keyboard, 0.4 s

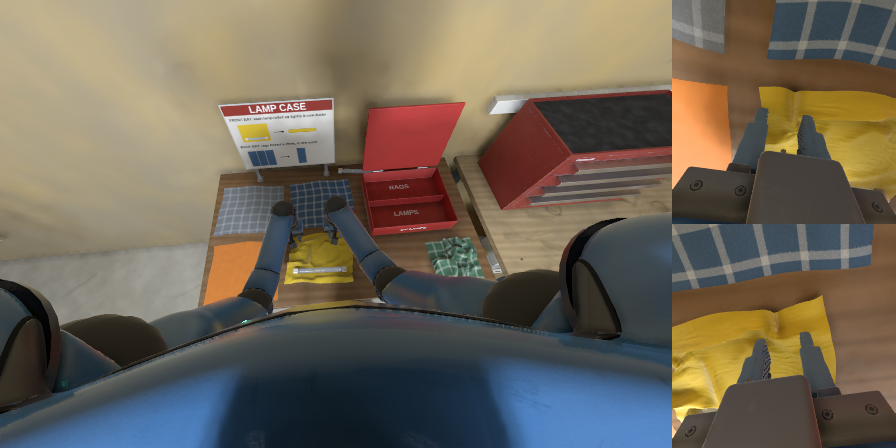R -2 871 396, -1 100 0, 99 1 13, 34. L -175 872 378, 0 100 0, 100 0 8, 34. Base. Head -6 63. Camera 920, 0 89 46, 100 0 0

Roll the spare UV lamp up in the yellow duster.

R> a5 r6 s12 q13 L> a11 r11 s11 e13
